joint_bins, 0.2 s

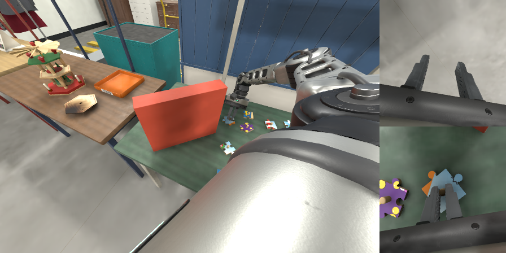R joints 66 72 -107 53 -52 72 -145, 324 -535 26, -15 38 -91, 93 37 0, 10. L joints 112 72 -95 97 -81 106 -87, 410 400 345, 0 0 -100, -93 38 0, 44. Torso joints 478. Base. Head -40 51. Camera 98 -49 546, 48 -40 -78, -64 -77 0

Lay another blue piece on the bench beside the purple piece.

128 128 128 128 128 128 128 63 128 128 128 128 128 128 128 102 128 128 128 128 128 128
